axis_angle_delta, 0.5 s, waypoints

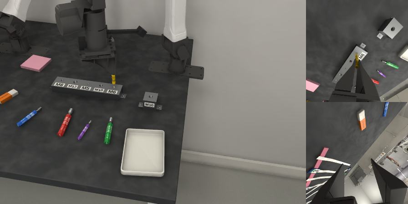R 292 -302 106, 75 3 -66, 43 74 53, 75. L 239 119 88, 3 0 -100, 93 37 3, 8. Camera 916 328 585, -74 -9 -66, -16 99 4

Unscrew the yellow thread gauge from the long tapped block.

right position: 0.0 0.0 0.0
left position: -0.1 -0.2 0.0; rotation: -0.02 0.00 1.00 64.7; gripper: 0.3
